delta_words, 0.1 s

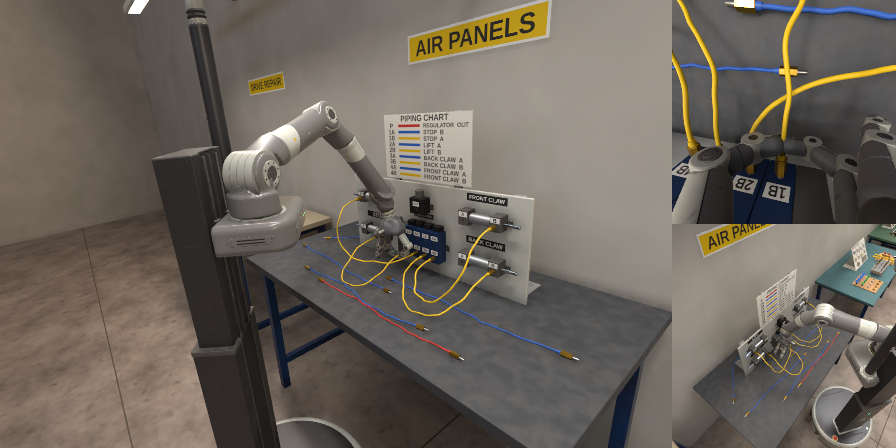R 208 621 1389, 21 98 -6, -59 17 79, 0, tips 0 -12 157, 30 109 169, 0 7 159, -30 112 167. Base. Camera 701, -3 31 95, 100 10 0

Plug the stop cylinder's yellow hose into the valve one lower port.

R right 3 up 1 away 2t500515489i500499500m500476483r500494503 B500500500
